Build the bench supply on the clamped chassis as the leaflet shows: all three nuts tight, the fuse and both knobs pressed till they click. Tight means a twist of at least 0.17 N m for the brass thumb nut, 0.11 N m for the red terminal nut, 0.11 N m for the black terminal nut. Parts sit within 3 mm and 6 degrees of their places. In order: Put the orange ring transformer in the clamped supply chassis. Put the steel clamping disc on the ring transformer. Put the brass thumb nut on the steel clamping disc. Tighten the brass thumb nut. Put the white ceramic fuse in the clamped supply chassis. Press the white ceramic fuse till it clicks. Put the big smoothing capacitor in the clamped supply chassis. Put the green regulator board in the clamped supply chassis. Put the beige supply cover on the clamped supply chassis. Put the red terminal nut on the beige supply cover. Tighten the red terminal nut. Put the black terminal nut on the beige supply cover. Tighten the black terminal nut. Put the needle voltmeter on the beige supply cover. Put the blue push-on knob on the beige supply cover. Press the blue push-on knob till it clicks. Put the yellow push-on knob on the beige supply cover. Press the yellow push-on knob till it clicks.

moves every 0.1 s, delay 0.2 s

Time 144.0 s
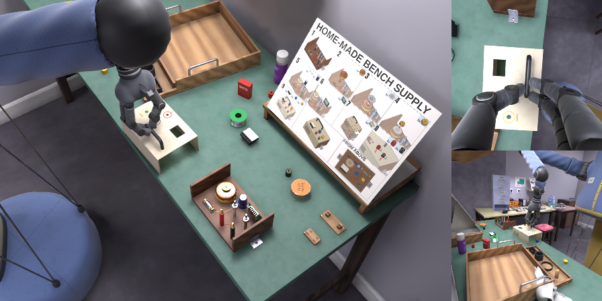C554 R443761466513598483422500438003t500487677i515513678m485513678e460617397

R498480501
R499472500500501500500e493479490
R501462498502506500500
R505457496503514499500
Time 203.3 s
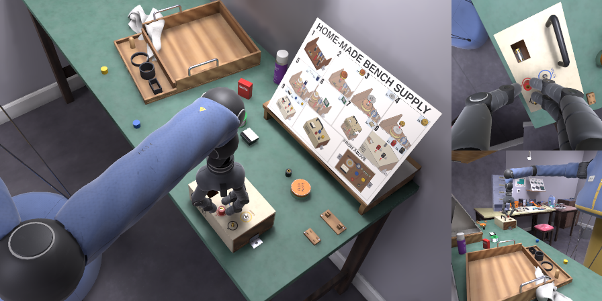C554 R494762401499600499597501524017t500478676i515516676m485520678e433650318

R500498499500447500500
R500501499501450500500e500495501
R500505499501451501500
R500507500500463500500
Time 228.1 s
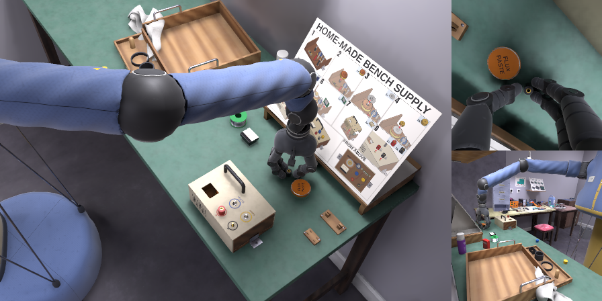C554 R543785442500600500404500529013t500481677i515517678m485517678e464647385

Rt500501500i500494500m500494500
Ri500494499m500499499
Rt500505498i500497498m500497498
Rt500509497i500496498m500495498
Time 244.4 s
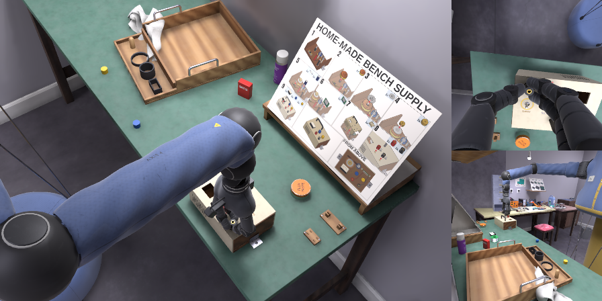C554 R502765390498600499453500588003t500486676i515508677m485514678e433645317

R499498502500549499500
R499497502499549499500
R499498502499549500500e501506501
R500498503500550500500
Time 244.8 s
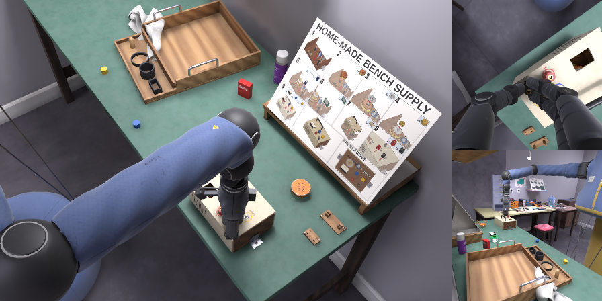C554 R501765390498600499513501599003t500486676i515508677m485514678e432647316

R500498502500550499500
R500498502499549499500i500498500e501507498
R500498502499549500500
R500498502500549500500
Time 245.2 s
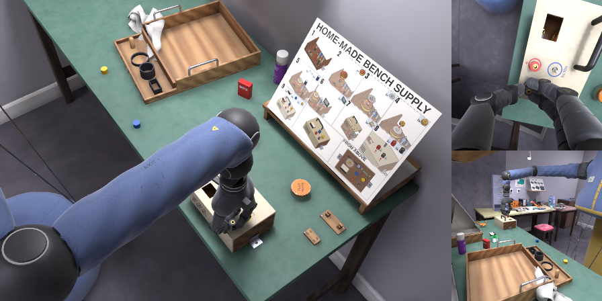C554 R500765391498600499581502558003t500485676i515508677m485514678e432651316

R500498502500549499500e500506499
R500498502499550499500
R500498502499546500500
R500498501500529500500
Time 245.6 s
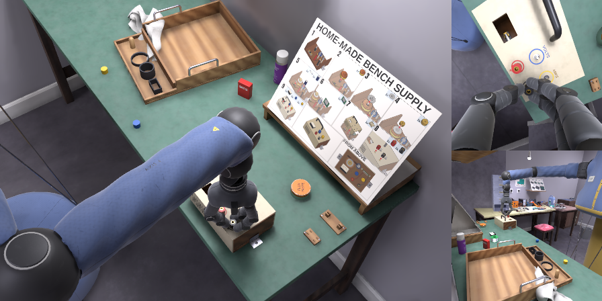C554 R500765392498600499599502490003t500485676i515508677m485514678e432653316

hold
hold
hold
Rt500505499i500499500m500497499e501495501
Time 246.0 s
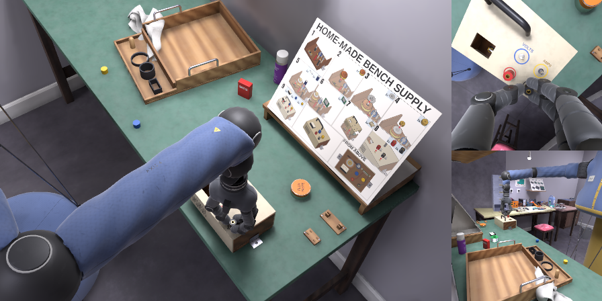C554 R500765392498600500593502465003t500485676i515508677m485514678e431655316

Rt500499500i500499500m500499500
R500495500t500498500i500502500m500502500
R500493500500497500500t500497500i500503500m500503500
R499491500500490500500t500497500i500505500m500504500e501495500
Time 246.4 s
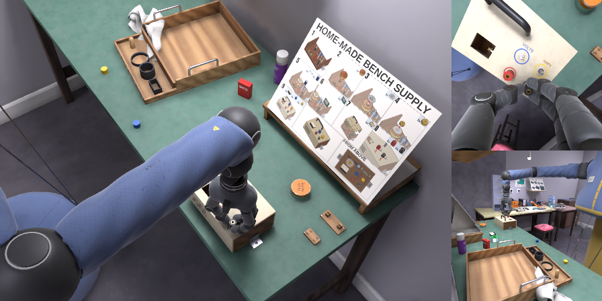C554 R501765392498600500594502465005t500484677i515508678m485515678e432653316

R499490500500482499500t500496500i500510500m500505500e500491500
R499493500500469499500i500510500m500503500
R498497500500457500500i500507500m500501500
R499499499500452501500i500502500
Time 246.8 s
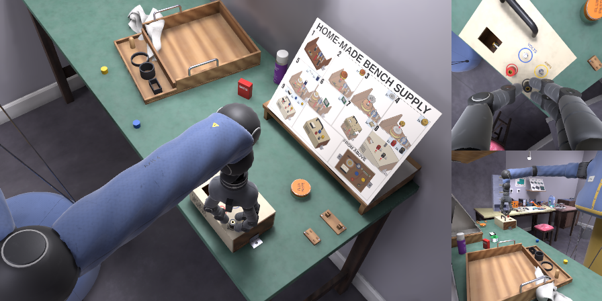C554 R501762391499600500600501490017t500479677i515517678m485520678e431650316

R500498499500451500500e501494501
R500498500501451500500
R499498500500451500500
R500498499500451500500e501496501
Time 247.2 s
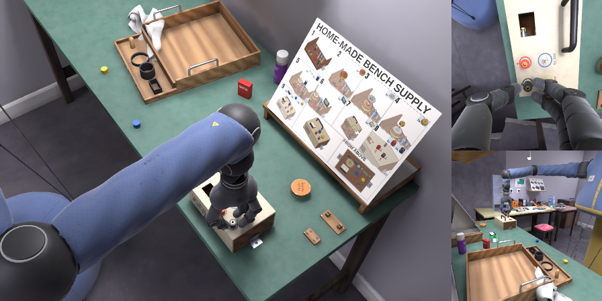C554 R501762391498600500581502558019t500479677i515520678m485519678e432647316

R500498500500451500500
R500498500501451500500e501494502
R500498500500451500500
R501498501500451500500
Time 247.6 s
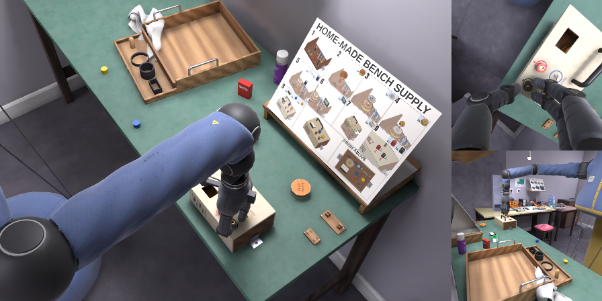C554 R501762391498600500532501595019t500479677i515520678m485519678e432646316

R500498502500451500500e503495504
R500498501501451500500
R500498501501451500500
R500499501500451500500e504494506
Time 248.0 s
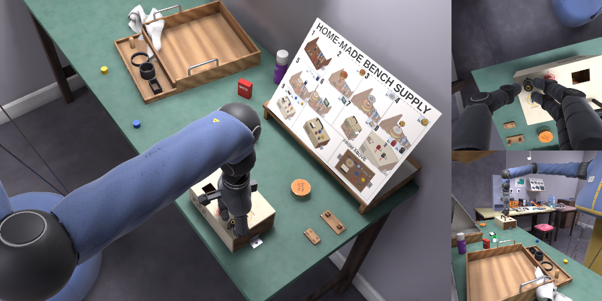C554 R502762391498600500453499588019t500479677i515520678m485519678e432642317

R500498502500450500500
R499498503500451500500
R498498502501451500500e503494505
R499498502501451500500
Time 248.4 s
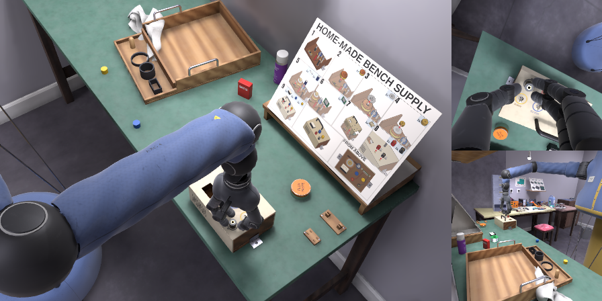C554 R502762391498600499406498535019t500479677i515520678m485519678e433639319

R499498502501451500500
R498499502500451500500e503493505
R498499502500450500500
R498498503501450500500
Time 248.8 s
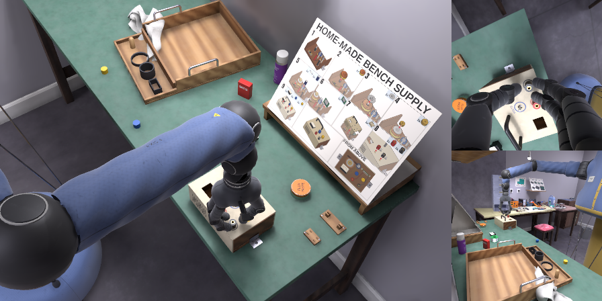C554 R502762392498600499406498465019t500479677i515520678m485519678e434636320

R498498502501451500500e501492503
R498498501501450500500
R497498501500449500500
R496498501500449500500e502491505
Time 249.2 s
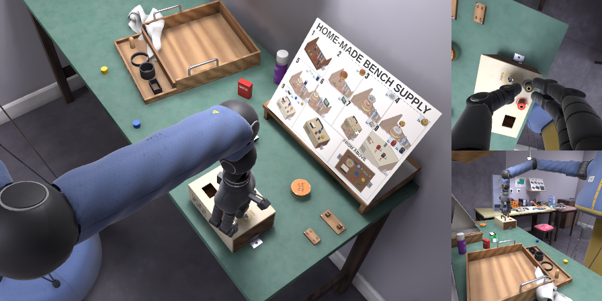C554 R502762392498600500446499416019t500479677i515520678m485519678e435633321

R497498501501449500500e501490504
R498499501501449500500
R497503500501450500500
R498505500501454500500
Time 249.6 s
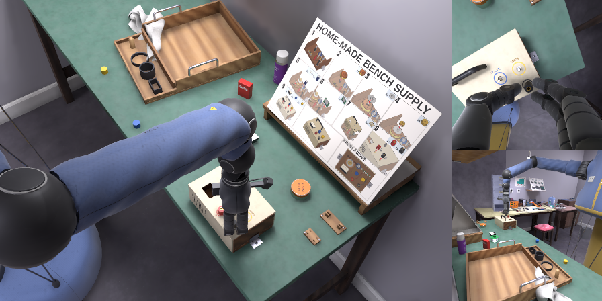C554 R501762392498600500517500402019t500479677i515520678m485519678e435628323

R498505500500471500500
R499503501500489500500
Re501508499
R498499500
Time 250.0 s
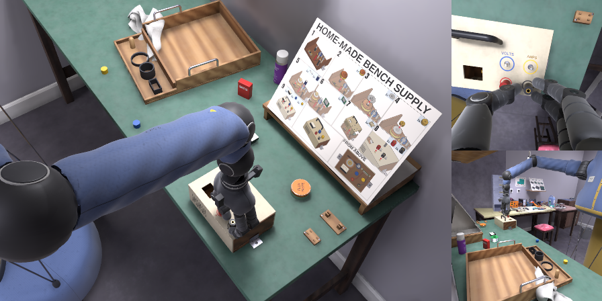C554 R501765392498600500566501424018t500479677i515520678m485519678e436626325

hold
hold
Rt500505500i500497500m500496500
R498498500499501499500i500496500m500495500
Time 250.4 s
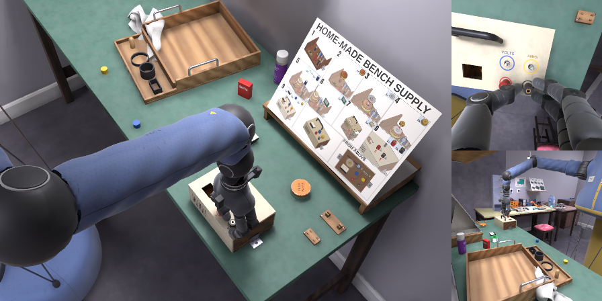C554 R501765392498600500565501424018t500479677i515520678m485519678e435628324

Rt500506500i500496500m500495500
Rt500506500i500496500m500495500
R499498501500501500500t500501500i500496501m500495500
R500498501500503500500i500499500m500495500
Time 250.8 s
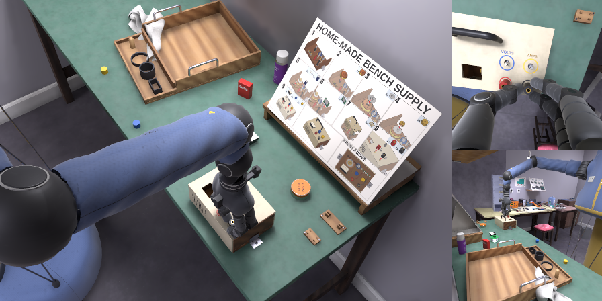C554 R501765392499600499565500424008t500484677i515516678m485514678e435628324

R500499501500509500500t500504498m500499499
R499499501500517500500t500508497i500497498m500497498
R499499501500530500500t500511496i500495498m500495497
R500498501499542499500t500512496i500494498m500494498
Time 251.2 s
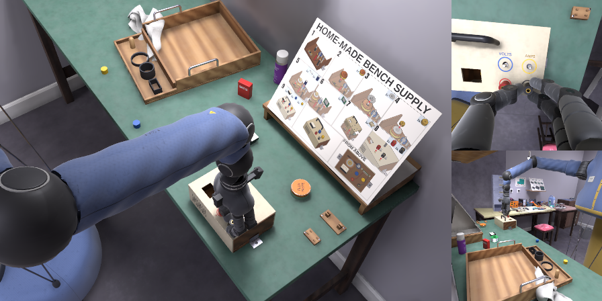C554 R501765392498600499554500416007t500484677i515514678m485512678e435629323

R501498501499548499500t500511496e501510499
R501498500499551499500i500494498
R501498500500552499500m500495498
R501498499500552499500e500510498
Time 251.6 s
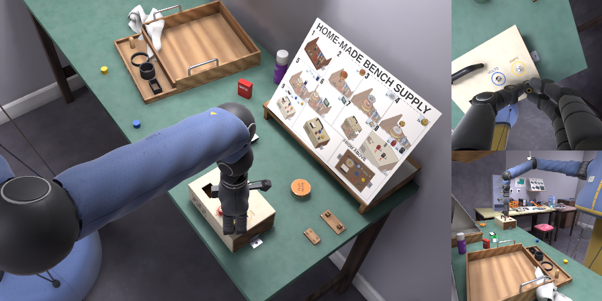C554 R501765392499600499491499400004t500486677i515514678m485511678e435633322

R501498499500552500500
R501498499499551500500
R500498498499550500500
R499498498499549499500e499510497
